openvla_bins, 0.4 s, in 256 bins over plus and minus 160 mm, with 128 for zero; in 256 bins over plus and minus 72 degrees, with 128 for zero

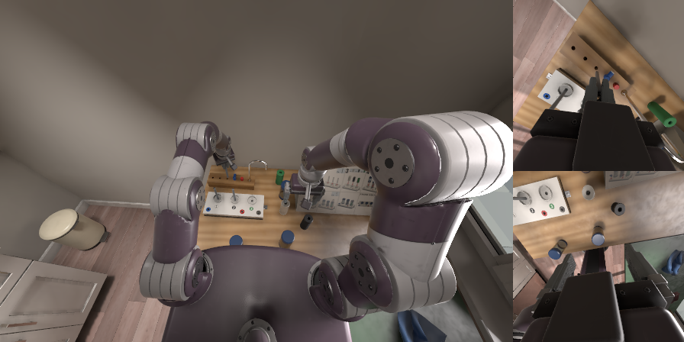R 156 100 642, 0 59 81, 100 5 -4, 94. L -166 -29 952, -9 42 90, 90 -36 26, 10. Base. Camera 938, 0 -59 -81

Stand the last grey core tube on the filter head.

128 128 128 128 128 128 255 175 152 87 128 128 128 0 128 128 128
